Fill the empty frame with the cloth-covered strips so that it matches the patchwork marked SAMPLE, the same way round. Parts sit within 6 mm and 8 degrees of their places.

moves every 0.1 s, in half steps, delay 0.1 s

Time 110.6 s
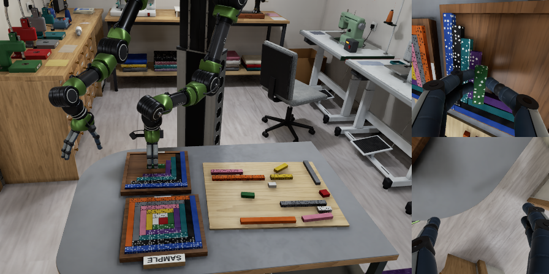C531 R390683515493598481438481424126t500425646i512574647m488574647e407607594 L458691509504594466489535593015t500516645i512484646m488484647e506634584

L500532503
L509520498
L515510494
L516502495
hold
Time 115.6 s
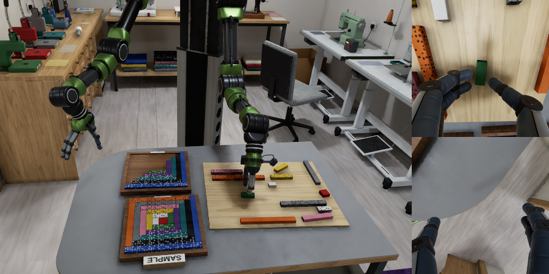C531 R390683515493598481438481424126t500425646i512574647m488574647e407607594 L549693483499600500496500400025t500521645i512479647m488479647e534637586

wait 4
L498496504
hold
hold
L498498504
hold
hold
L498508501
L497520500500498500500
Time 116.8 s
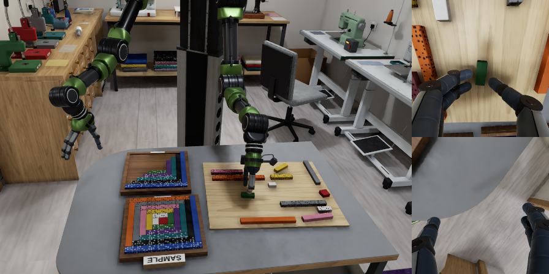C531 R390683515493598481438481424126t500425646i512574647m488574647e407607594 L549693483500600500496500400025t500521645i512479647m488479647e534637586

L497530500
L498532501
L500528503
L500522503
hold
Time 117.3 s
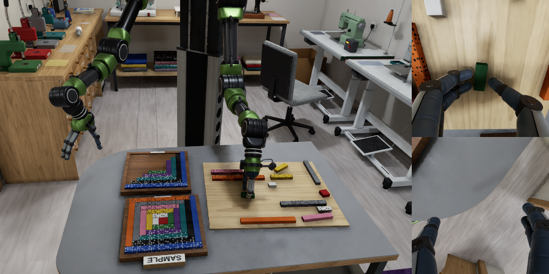C531 R390683515493598481438481424126t500425646i512574647m488574647e407607594 L549698483500600500497500400025t500521645i512479647m488479647e534637586

hold
hold
hold
Lt500496500i500504500m500504500
Lt500495500i500505500m500505500
Lt500495500i500505500m500505500
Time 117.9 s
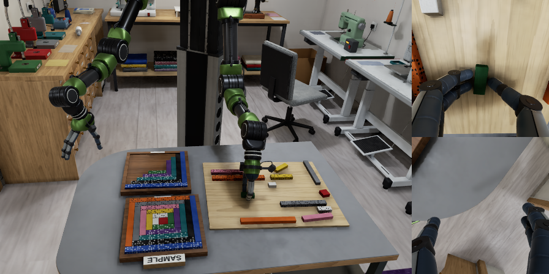C531 R390683515493598481438481424126t500425646i512574647m488574647e407607594 L549700483500600500497500400022t500520646i512481647m488480647e534637585

Lt500495500i500505500m500505500
Lt500499500i500501500m500501500
Lt500496498i500503499m500503499
Lt500493497i500505498m500506498
Lt500491496i500507497m500507497
hold
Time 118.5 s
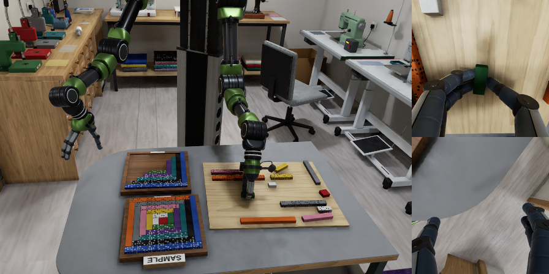C531 R390683515493598481438481424126t500425646i512574647m488574647e407607594 L549700483500600500497500400016t500516645i512484647m488483647e534637585

L500496503i500507497m500507497
L500492503
L500486503i500507498
L497480502
L489468506502504499500
L476454511503510500500
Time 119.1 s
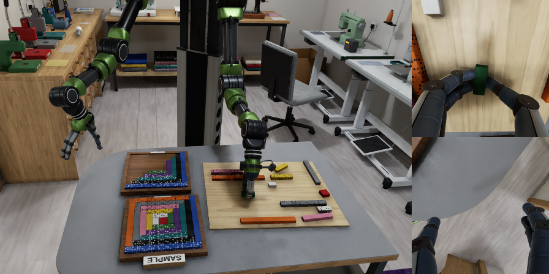C531 R390683515493598481438481424126t500425646i512574647m488574647e407607594 L549699483500600500497500400015t500516645i512484646m488484646e534637586

L453448521507520500500
L429450531509532498500
L397458543513546498500
L370466553515558496500
L350474561518568494500
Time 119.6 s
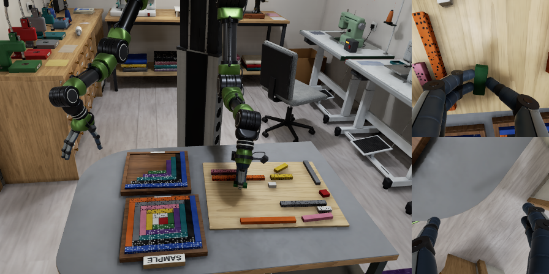C531 R390683515493598481438481424126t500425646i512574647m488574647e407607594 L539690487501600504482504402015t500516645i512484647m488484646e531638588

L341482568520576493500
L335490570518580491500
L333496571517582490500
L330504571516584488500
L330508571515584486500
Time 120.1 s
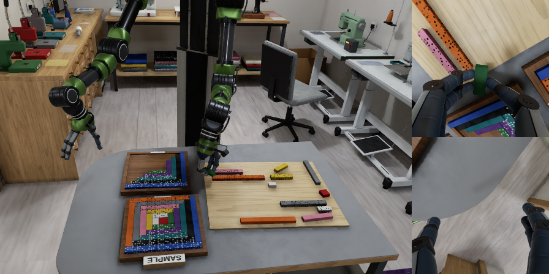C531 R390683515493598481438481424126t500425646i512574647m488574647e407607594 L509687499512598513438517423015t500516645i512484647m488484646e525639591

L333510571514584485500
L339512569511580484500
L357512563508572487500
L380512553506560488500
L412508539504544492500
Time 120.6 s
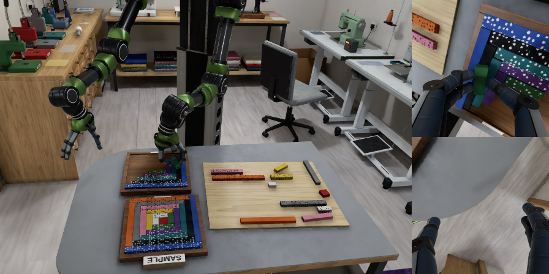C531 R390683515493598481438481424126t500425646i512574647m488574647e407607594 L477689512529595510410531469015t500516645i512484647m488484646e515638590

L442506529504530495500
L468504517
hold
L495500504
hold
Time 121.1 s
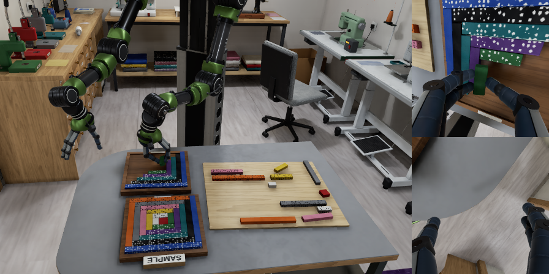C531 R390683515493598481438481424126t500425646i512574647m488574647e407607594 L465691517535594505407535489015t500516645i512484647m488484646e510637589

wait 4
L503498500
hold
hold
hold
L501516504497500500500
L502530506
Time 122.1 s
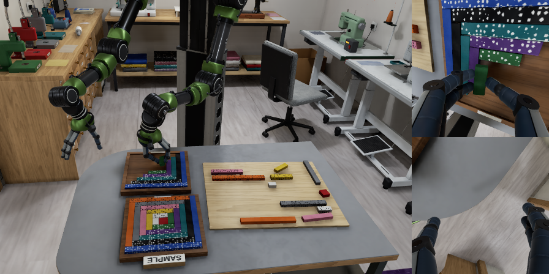C531 R390683515493598481438481424126t500425646i512574647m488574647e407607594 L465691517535594505407535489015t500516645i512484647m488484646e510636589

L502538506
L502534503
L506522498
L510510493
L510502493t500493498i500508497
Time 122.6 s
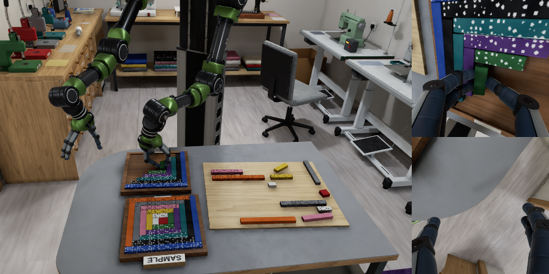C531 R390683515493598481438481424126t500425646i512574647m488574647e407607594 L465697517535594504407535489015t500516645i512484646m488484646e510637590

hold
L503500500
L497500502
hold
hold
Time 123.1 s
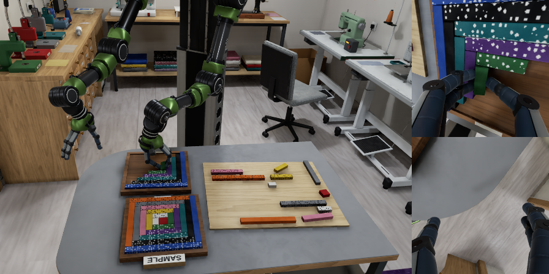C531 R390683515493598481438481424126t500425646i512574647m488574647e407607594 L466697517535594504407535489015t500516645i512484646m488484646e510637589

hold
hold
Lt500495499i500504499m500504499
Lt500499500i500501500m500501500
Lt500501500i500499500m500499500
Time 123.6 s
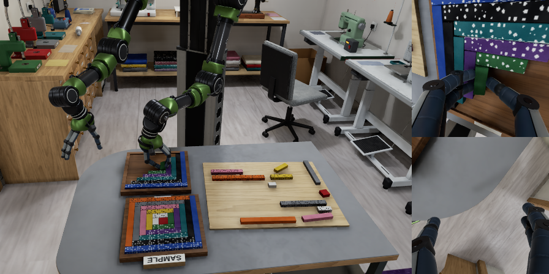C531 R390683515493598481438481424126t500425646i512574647m488574647e407607594 L466697517535594504407535489016t500517645i512484646m488484646e510637589

Lt500502500i500497500m500497500
Lt500503500i500497500m500497500
hold
Li500498500
Li500499500
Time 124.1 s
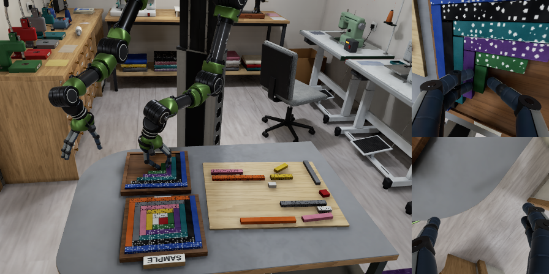C531 R390683515493598481438481424126t500425646i512574647m488574647e407607594 L466697517535594504407535489022t500520646i512480646m488480646e510637589

L501496502
L501490502t500502500
L504478502
L513466500500496500500
L530458497500490503500
L558456491500482503500
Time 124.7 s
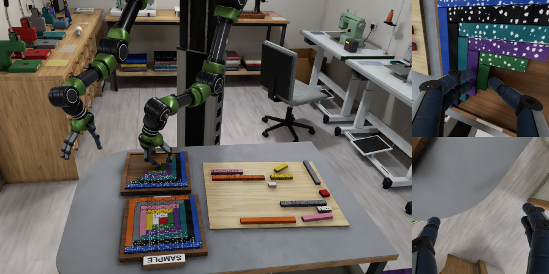C531 R390683515493598481438481424126t500425646i512574647m488574647e407607594 L467694517535594504407535488024t500521646i512480646m488480647e511637589

L588460486499472506500
L620468480498460507500i500499500
L645474476497450510500
L661482474496442508500m500499500
L669488472496440508500
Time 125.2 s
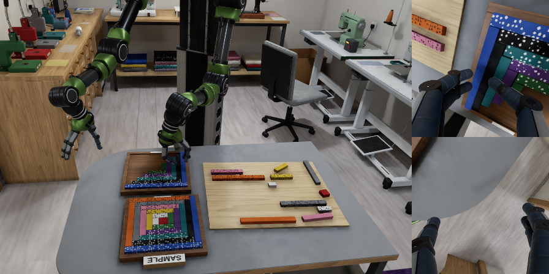C531 R390683515493598481438481424126t500425646i512574647m488574647e407607594 L487687513528595510411530466025t500522646i512480646m488480647e518639592

L672494472496438508500
L674496471493438508500
L674498471493436508500
L677498472492436506500
L677498472491438504500
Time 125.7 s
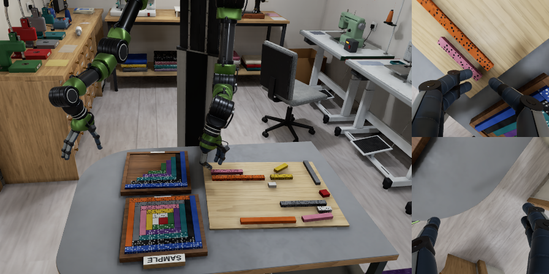C531 R390683515493598481438481424126t500425646i512574647m488574647e407607594 L520686507515597517432523431025t500522646i512479646m488479647e526640595

L677498472490438503500
L675498473490440503500
L675498473490442503500
L675498473488444501500
L675500473488446501500
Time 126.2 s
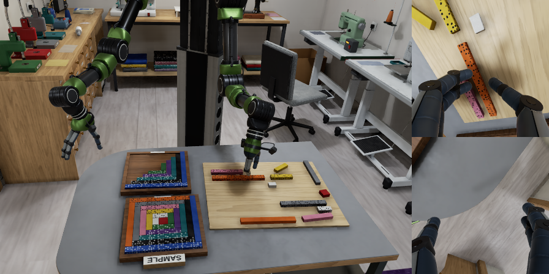C531 R390683515493598481438481424126t500425646i512574647m488574647e407607594 L555686501505599515465516408025t500522646i512479646m488479647e534639592

L675502470487446500500
L674506471487448500500
L674510471487450500500
L672516472489454498500
L668520473488456497500
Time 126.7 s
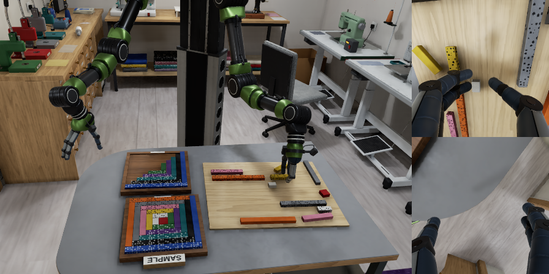C531 R390683515493598481438481424126t500425646i512574647m488574647e407607594 L589688495499600508500508400025t500522646i512479646m488479647e545635584

L658522476489460496500
L637520479489466496500
L612518483492474496500
L579514488495482496500
L550508493495488496500
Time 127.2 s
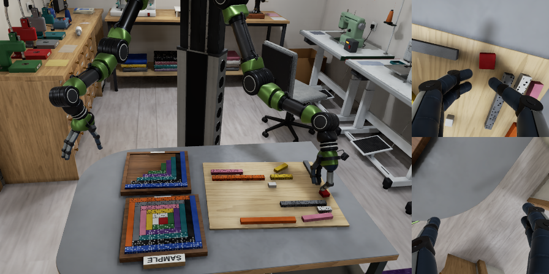C531 R390683515493598481438481424126t500425646i512574647m488574647e407607594 L618692490498600502524502403025t500522646i512479646m488479647e560627575

hold
L510498500
hold
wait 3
L498498501
L497498502
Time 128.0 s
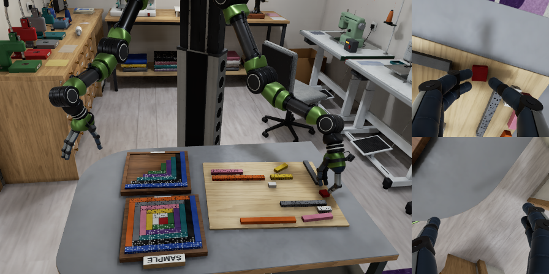C531 R390683515493598481438481424126t500425646i512574647m488574647e407607594 L622693489500600500528500404025t500522646i512479646m488479647e563624572

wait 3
L498500504t500503500i500498500m500498500
L499504506500498500500t500505500i500495500m500495500
L499510506
L501516504
L501522504
